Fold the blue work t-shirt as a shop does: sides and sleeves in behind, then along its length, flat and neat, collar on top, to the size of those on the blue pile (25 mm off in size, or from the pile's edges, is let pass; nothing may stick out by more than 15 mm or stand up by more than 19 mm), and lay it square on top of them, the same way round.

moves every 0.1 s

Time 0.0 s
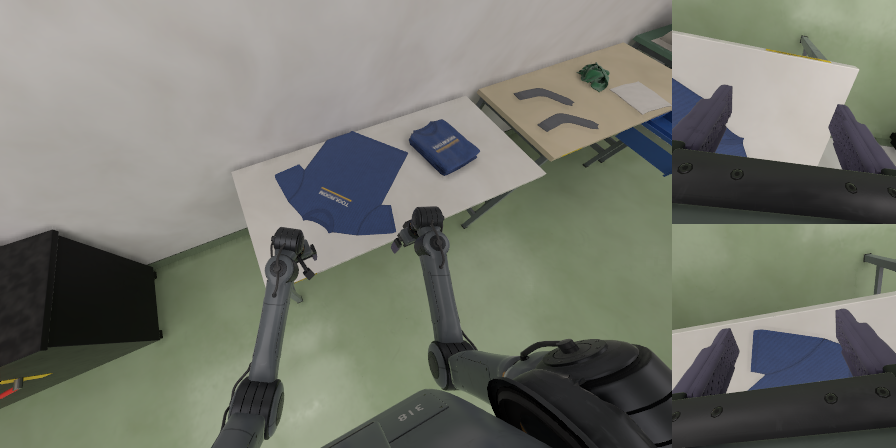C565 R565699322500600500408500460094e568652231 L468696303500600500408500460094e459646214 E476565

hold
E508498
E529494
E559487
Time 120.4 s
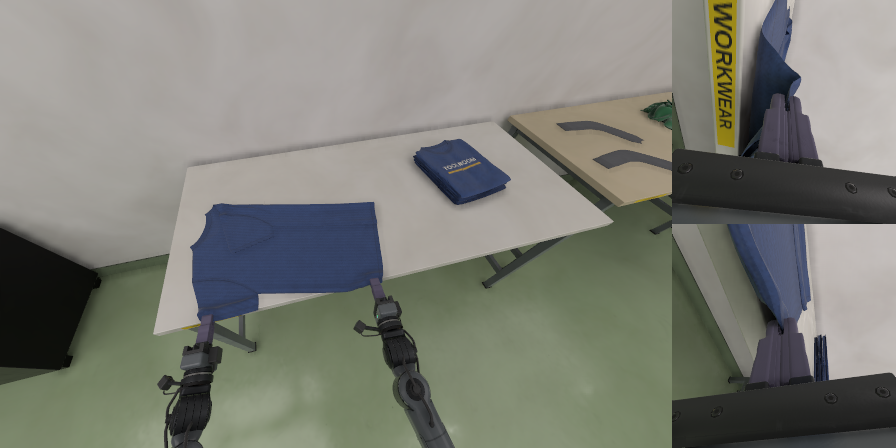C554 R531675319483520596496402520003e568652181 L408669290482510598498401510003e376623178 E500554

R501492504489501498500 L500482508491501499500
R500492505488501498500 L500482509491501498500
R500492506488501498500 L500481511491502498500
R499493506487502498500 L499481513490502498500
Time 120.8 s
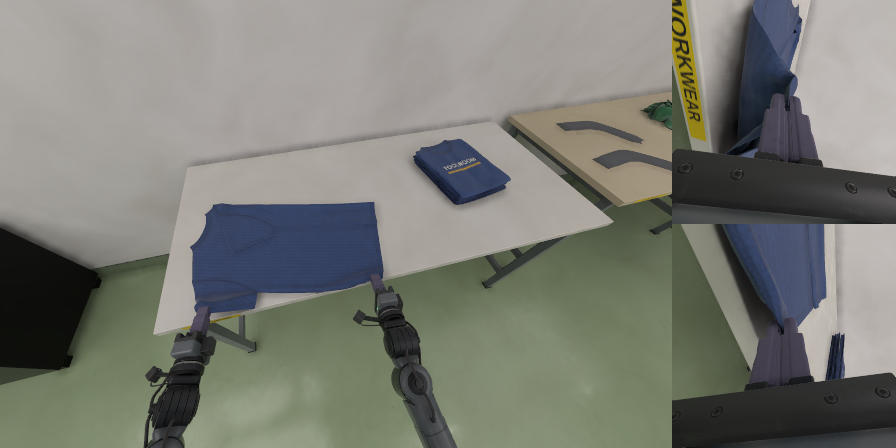C554 R531672321485537592494407537003e565653184 L408661294484524596496403524003e368614183 E500554

R499493507487502498500 L499481515490502498500
R499493507487502498500e490503522 L499481518490502499500
R501493508486502498500e491503526 L500482521490502499500
R501493509486503498500e490503531 L501484523489503498500
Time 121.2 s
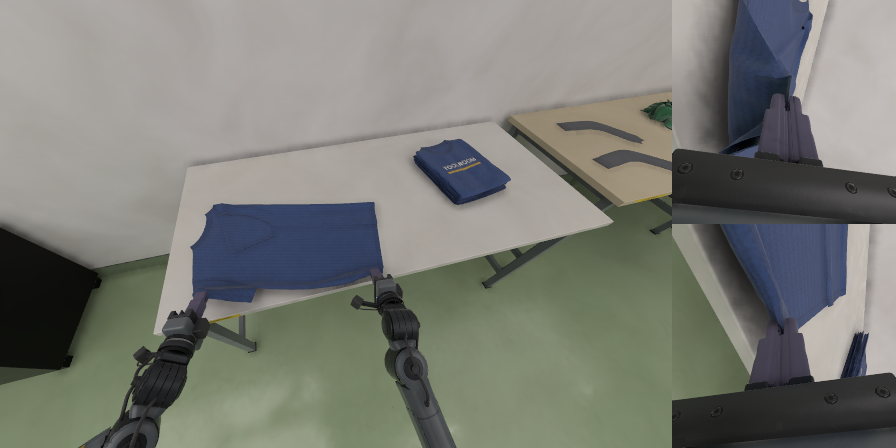C554 R531669324489555583492417555003e560655194 L408652302488539591495408538003e360602193 E500554

R500494509486503498500e493501536 L500485525489503498500
R498495509486503499500e499500538 L499487525490503499500
R500495509487503499500 L500489523490503499500e494467524
R501496509487502498500 L500491523490503499500e498485518
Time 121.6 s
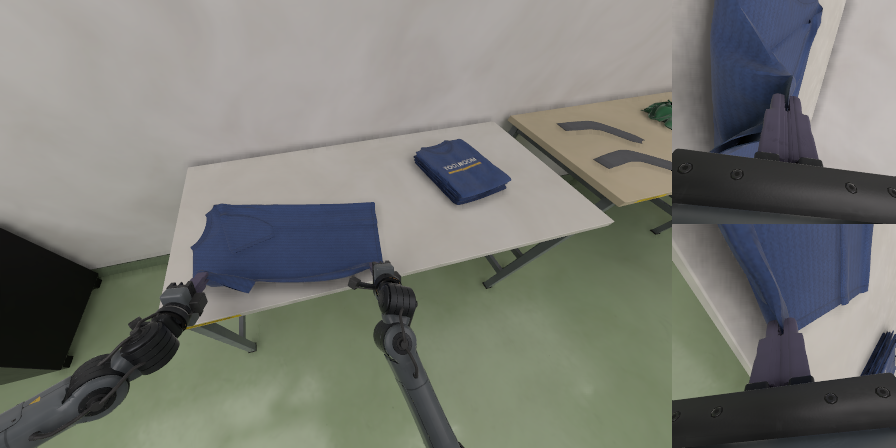C554 R531666328493571570494429571003e560655210 L408646313492552585495414552003e355584205 E500554

R501497509487502499500 L499493524490502499500e503510515
R500497509487503499500 L499495525489502499500
R500497510487503499500 L499495527488503499500
R501497512486503499500 L499496529488504499500
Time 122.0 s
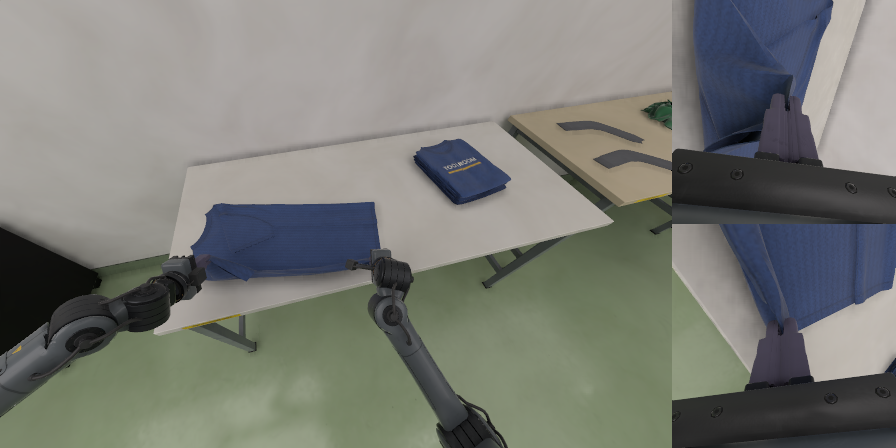C554 R531665332498583556496444583003e565650229 L407643324496564577496423564003e358595213 E500554

R499498512485503500500 L499497530488504500500
R499498512485503500500 L500499531488503500500
R500499511485504500500 L500500531488503500500
R501500511486504500500 L500502530488504501500
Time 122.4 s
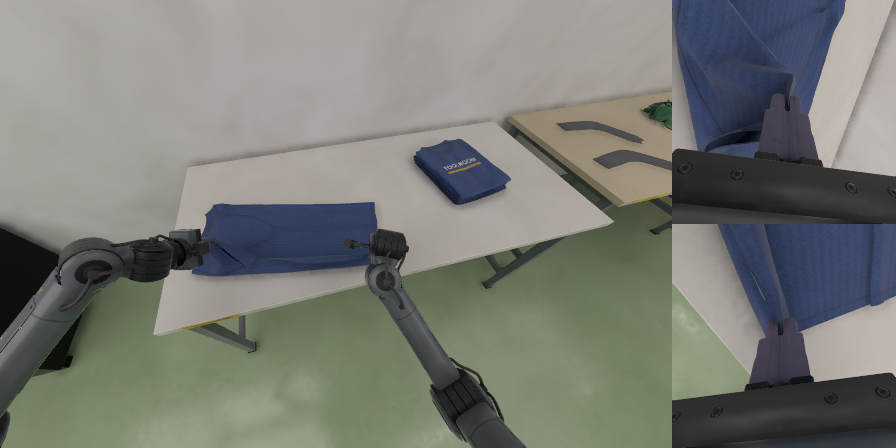C554 R531664337500594535500465594003e563644244 L407642338500576564499436576003e368606233 E500554

R500500511486503500500 L500503529489504501500e519491544
R499501510487503500500 L500504528490503501500e515481540
R499502510490503501500 L499504528492503500500e513479534
R500502509493502501500 L499506526494503500500e513483528
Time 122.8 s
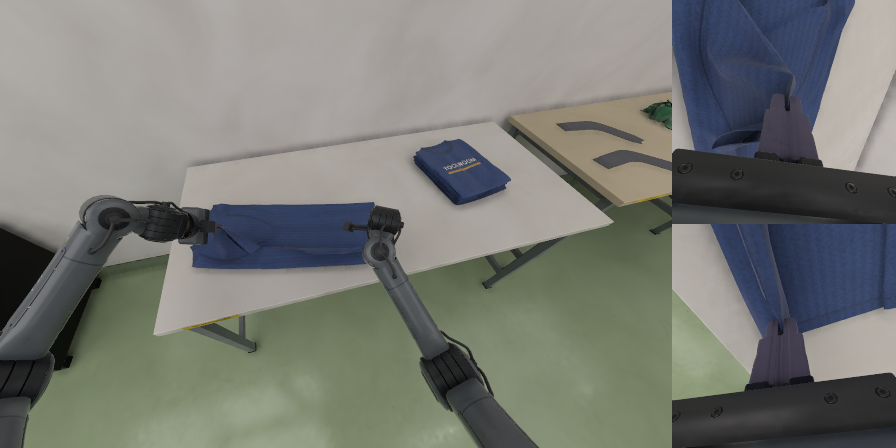C554 R530665342501599517505483598003e557636254 L407644351503585552504448585003e375600250 E500554

R500503508496502500500 L499508524e512491520
R500503507499503500500 L500509523500502500500
R500503507 L499510521500502500500
R500504507500502500500 L499510520500502501500
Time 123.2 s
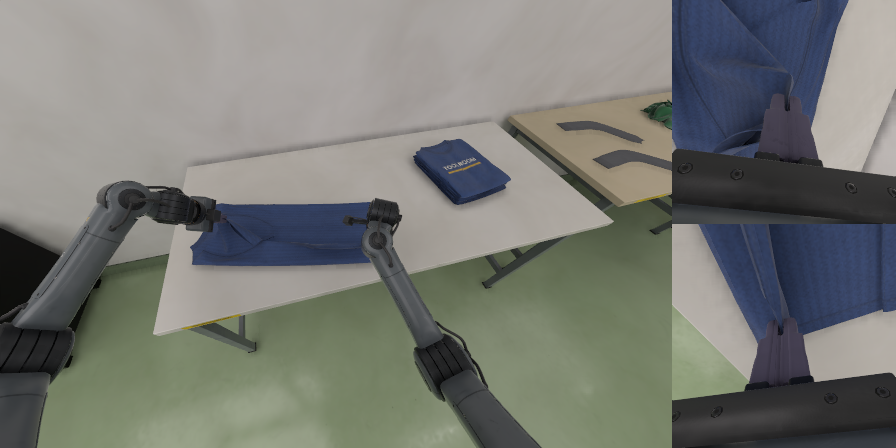C554 R530666346501599514508486599003e554633258 L407648361505587549507450587003e381598258 E500554

R500504507500502500500 L500510518501502501500
R500503507500502500500 L500510517501502500500
R500504505 L499511515
R499504505501501500500 L499510514500501500500
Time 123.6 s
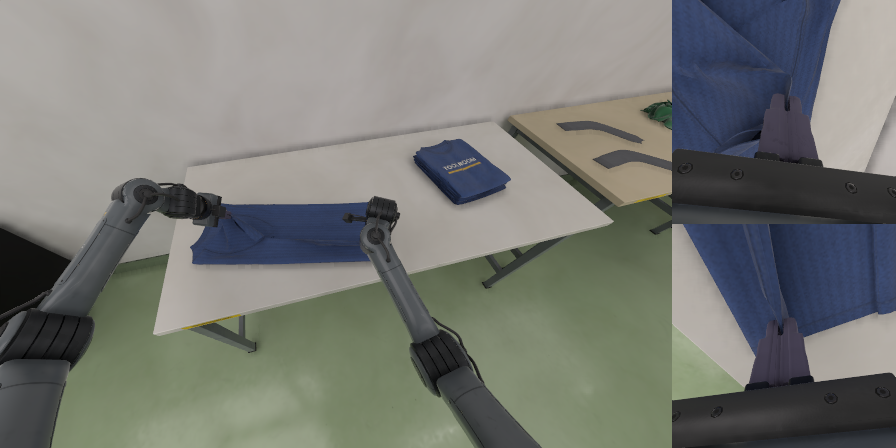C554 R530668349501599513511487598003e552632259 L407653369506587550510450586003e386598263 E500554

R500504504501502500500 L499509512500501500500
R500503504 L500509510500501500500
R500503503 L500510508500501500500
R500503503500501500500 L500508507
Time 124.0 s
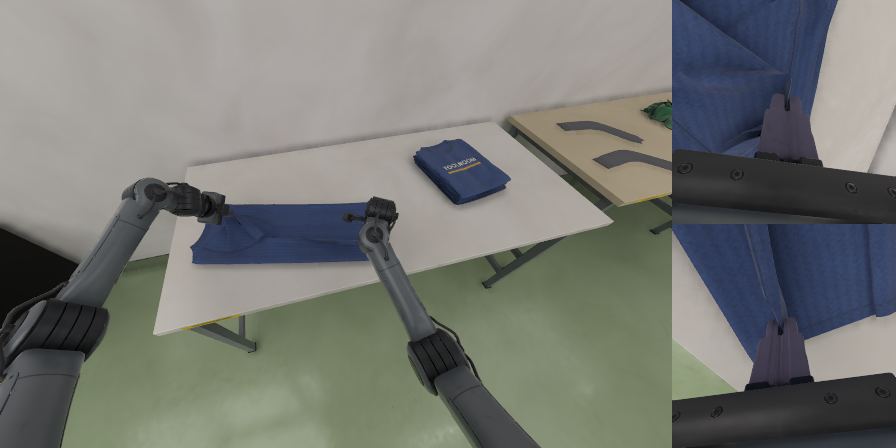C554 R530670350502599514513486598003e550631260 L407657374507587549511450586003e390598266 E500554

hold
L500500501
hold
hold
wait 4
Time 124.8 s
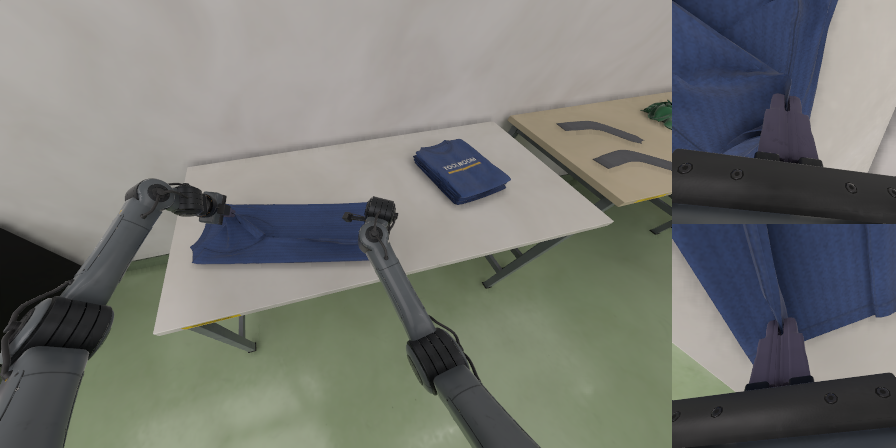C554 R530670351502599514513486598003e550631260 L406658375507587550511450586003e391598267 E500554

R500501501 L500504503500501501500
R500502502 L500508506
R500503503499501500500 L501510508500501500500
R500504503 L499512508
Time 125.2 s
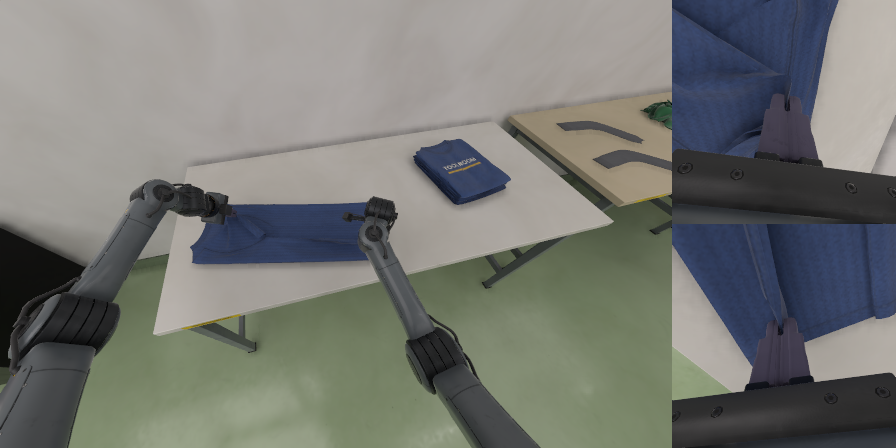C554 R530671351502599514514486598003e549630260 L407661377507587549512450586003e394598269 E500554

R499505503500501500500 L499514507
R500506502 L500515506500501500500
R500506501 L500515506
R500506501500501500500 L500514506
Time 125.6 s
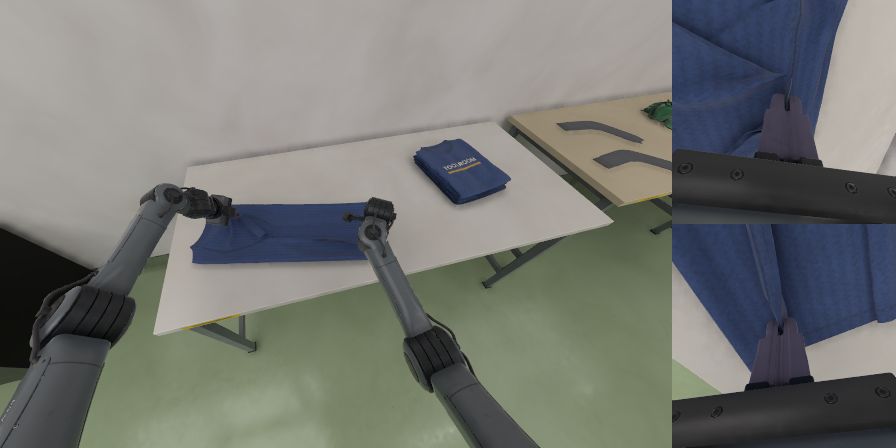C554 R530673352502599513515486598003e548629261 L406667380508587549513450586003e399598272 E500554

R499506502 L500514504
R500505501 L500514502
R500504500 L500513501
R501504500 L500510501
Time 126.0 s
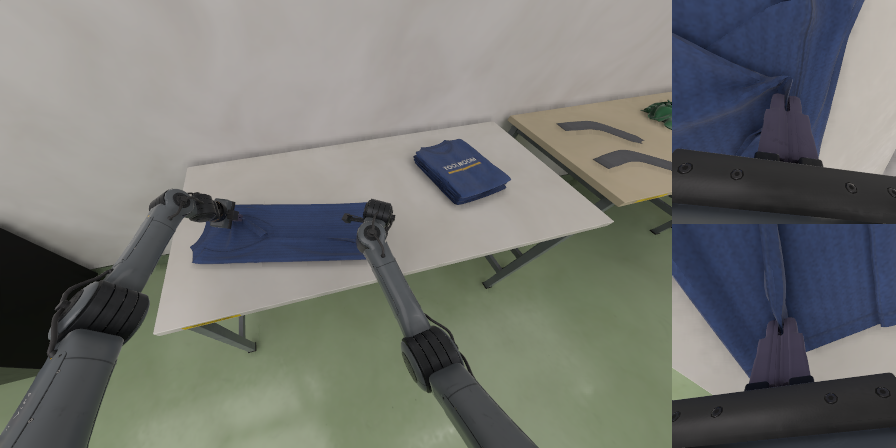C554 R530675353502599514516486598003e547629261 L406673381508587549513450586003e403599274 E500554

L500505500
R500501500
hold
hold
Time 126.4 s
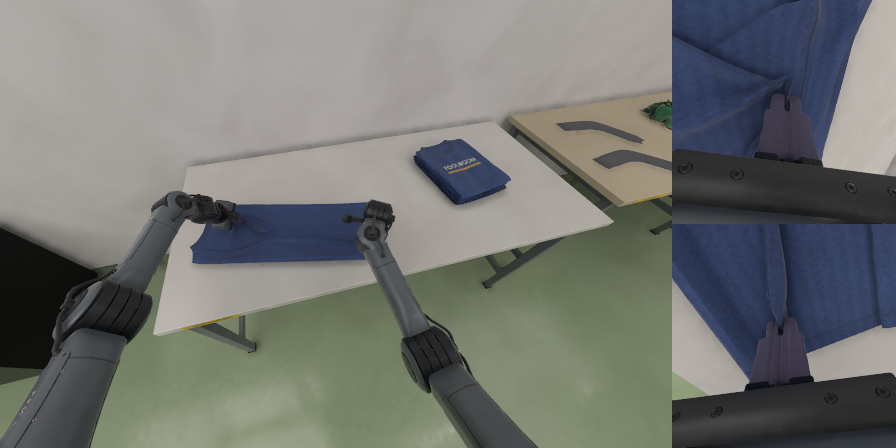C554 R530676353502599514516486598003e547629261 L406675381508587549513450586003e404599274 E500554

hold
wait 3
R500500503500500500511 L500498503501501500511
R501500506500500500525 L501497505502501500525
R501499507502500500500 L501496506503500500500
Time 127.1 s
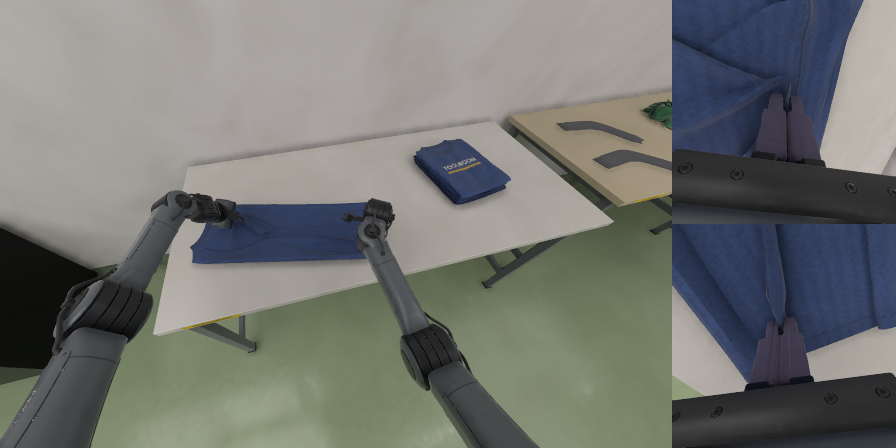C554 R530676355502599514515486598005e546628261 L407674382508586551514448584012e404599274 E500554

R501499507504500499533 L501497506504500499531
R501500506505500499500 L501498505505500499500
R500499506505500499500 L501498505505500499500
R501500508504500500500 L502499508504500499500
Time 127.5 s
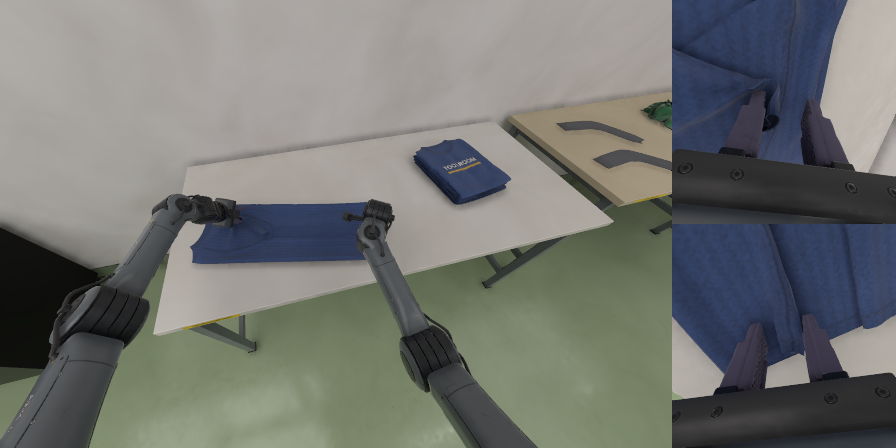C554 R531676358504598521515479597036e546629261 L407673385509582557513443581037e402601272 E500554

R502501511504500500500 L502499512505500499500
R502500512505500499500 L503499515505500500500
R501499512505500499500 L502500514504500500500
R502499512505500499500 L502499514505500499500
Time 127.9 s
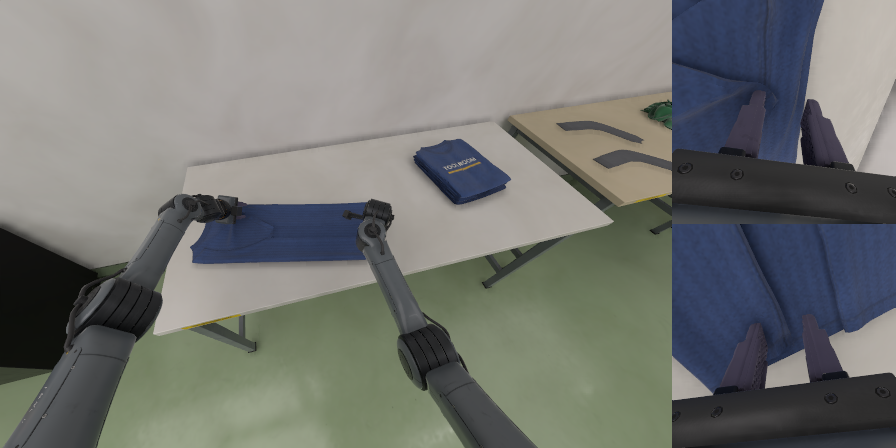C554 R532676363504596527515472595036e545628262 L408672391510578562512437577037e407600275 E500554

R502498512505500499500 L502499513505500499500
R501499507 L501499508
hold
hold
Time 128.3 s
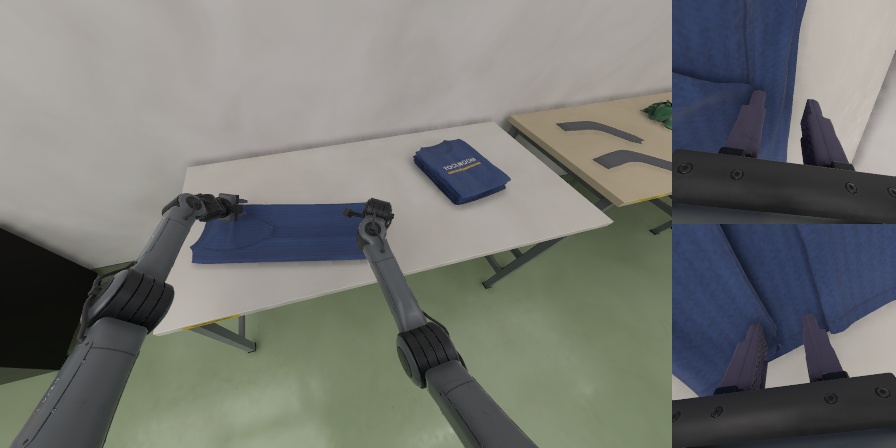C554 R532675365505595531515469594036e544627262 L408672394511575565512434574037e413598278 E500554

L500501499
hold
hold
R501493499500500500503 L500493500500500500503
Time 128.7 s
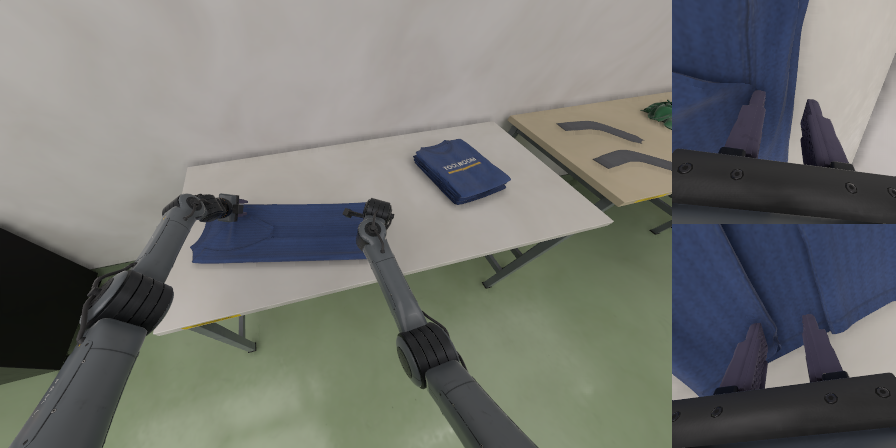C554 R532675365505595531515469594036e544627262 L408672394511575565512434575037e412598278 E500554

R501486498500500500507 L500486498500500500507
R500481497 L499480497
R500478497500500500511 L500478496500500500509
R501476497 L501477497
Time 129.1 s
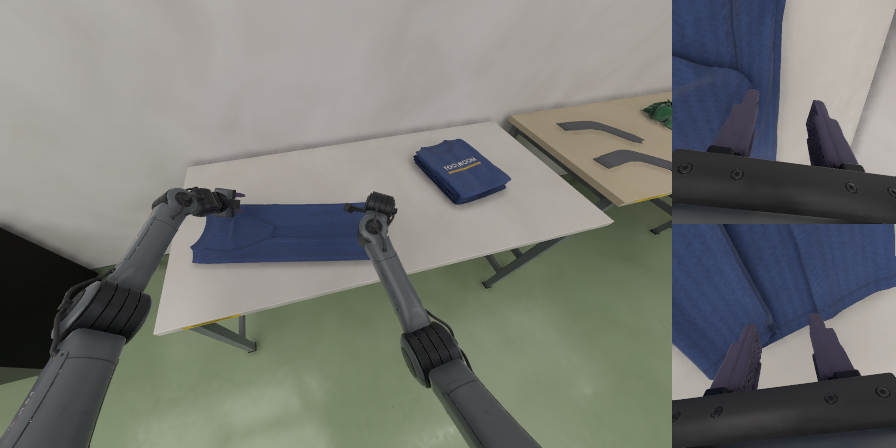C554 R532666364505595531515469594047e547627262 L408663392510575565512434574048e403599274 E500554

R501477497500500500503 L501477497
R501480498 L501479498
R500484498 L501484498
R501491499 L501491499
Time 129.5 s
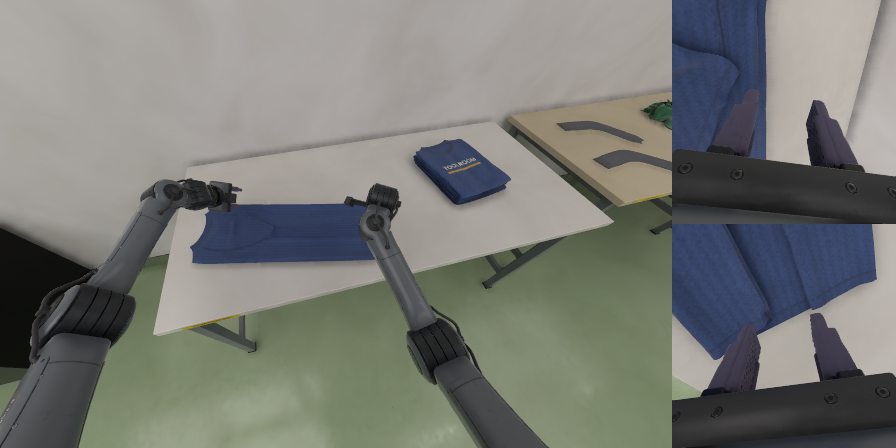C554 R533658363505595531515469594050e550627264 L409655391510575565512434574048e398597272 E500554

R501497500 L501497499500500500503
hold
hold
hold
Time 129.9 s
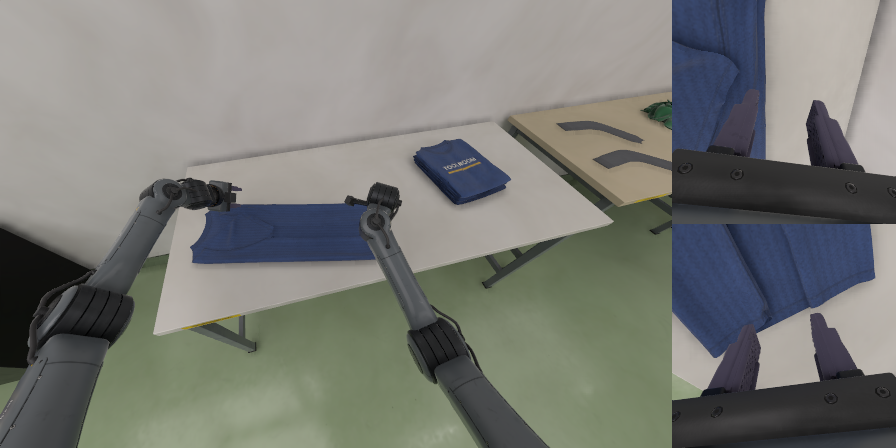C554 R533658363505595531515469594050e550626264 L409655391510575565512434574049e398597271 E500554

hold
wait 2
R501500500
R502500499 B500500502
R504500499500501500500 B500500504
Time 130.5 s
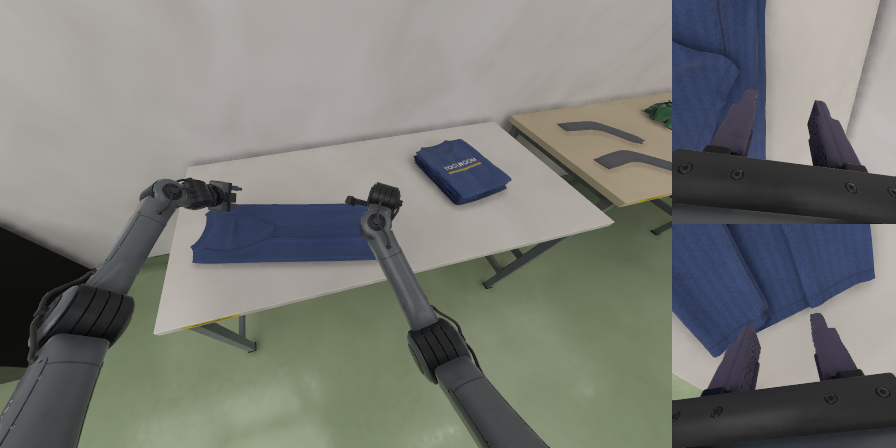C554 R533658363505595531515469594050e550626264 L409655391510575565512434574051e398597272 E500554

R506500499 B500500505
R508500498500501500500 L499500500 B500500507
R511500497500502500500 B500500509
R513500497500503500500 B500500510
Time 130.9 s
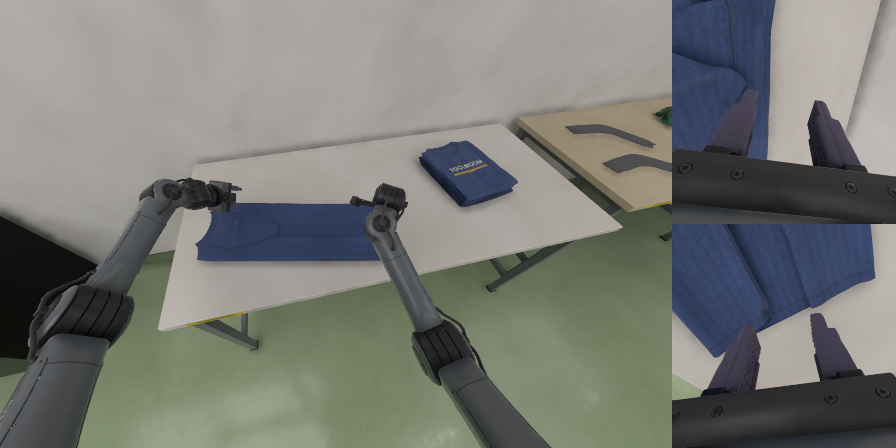C554 R537658362506595531518469593050e553628263 L409655391510575565512434574051e398597272 E500554

R514500497 B500500512
R516500497499502500500 B500500513
R518500496499503500500 B500500515
R519500495500504500500 B500500516
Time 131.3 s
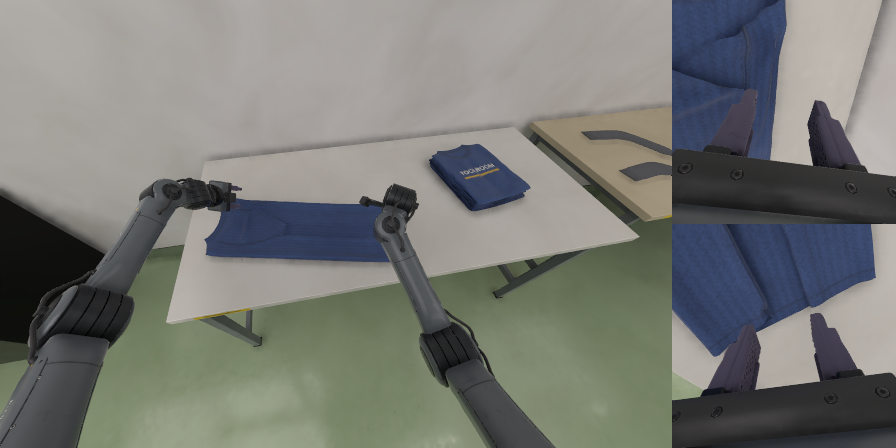C554 R545658360507595530521469593050e557629262 L409655391510575565512434574051e398597272 E500554

R520501494500504500500 B500500518
R522500493500504500500 B500500519
R523500493500504500500 B500500520
R524500493500504500500 B500500520
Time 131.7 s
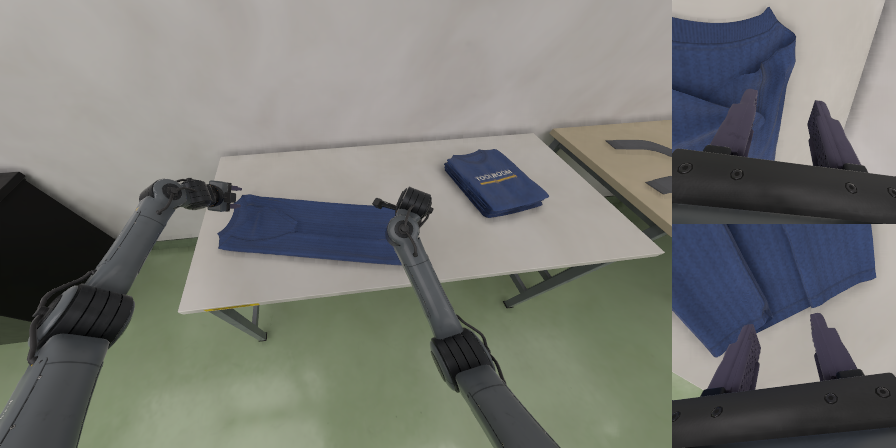C554 R555658357509595530527469591050e563631260 L409655391510575565512434574051e399597272 E500554

R525500492500504500500 B500500521
R526500491500504500500 B500500522
R527501490500505500500 B500500523
R526500489500505500500 B500500524
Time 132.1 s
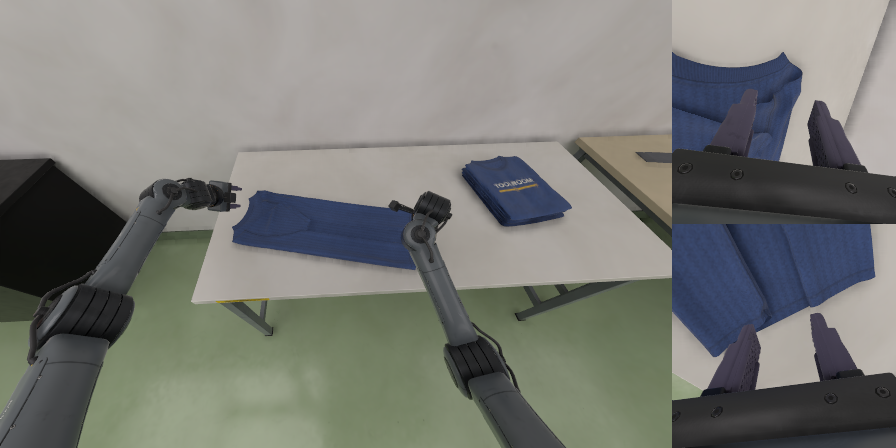C554 R566658353511595529533469589050e570633257 L409655391510575565512434574051e399597272 E500554

R526500488500505500500 B500500524
R526500488500505500500 B500500524
R526500488500505500500 B500500524
R526500488500505500500 B500500524
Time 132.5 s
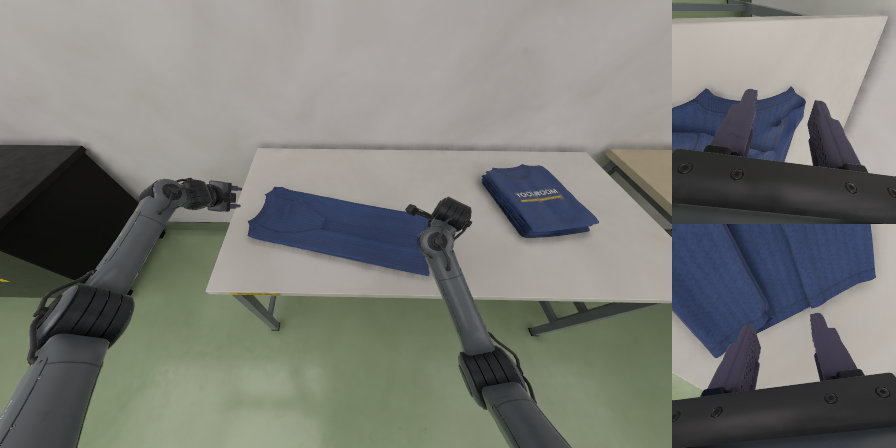C554 R578658347513595528540469586050e578636252 L409655391510575565512434574051e399597272 E500554

R526500488500504500500 B500500523
R525500487499504500500 B500500523
R524500486499505500500 B500500523
R523500486500505500500 B500500522
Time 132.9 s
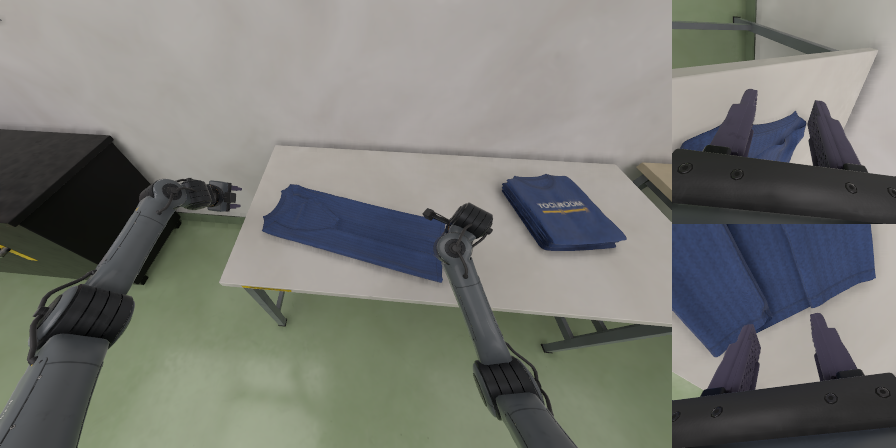C554 R587658342515595527545469584050e584637249 L409655391510575565512434574051e398597271 E500554

R522501487500504500500 B500500521
R521500487500504500500 B500500521
R520500487500504500500 B500500520
R519500488500504500500 B500500519
